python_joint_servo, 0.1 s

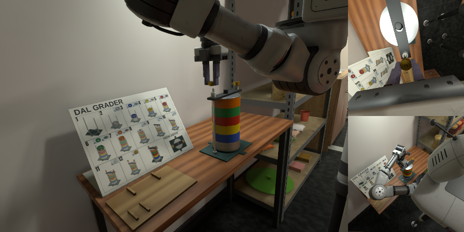R joints -60 114 65 134 -124 -90 -162, 526 -84 301, 0 0 -100, -99 12 0, 27. Torso joints 627. Base. Camera 175 540 407, 63 -72 -30, -77 -63 -9
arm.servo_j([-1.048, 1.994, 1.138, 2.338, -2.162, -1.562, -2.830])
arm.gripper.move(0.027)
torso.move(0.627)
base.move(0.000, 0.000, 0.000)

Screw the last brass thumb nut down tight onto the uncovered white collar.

arm.servo_j([-1.036, 1.996, 1.149, 2.339, -2.156, -1.554, -2.839])
arm.gripper.move(0.000)
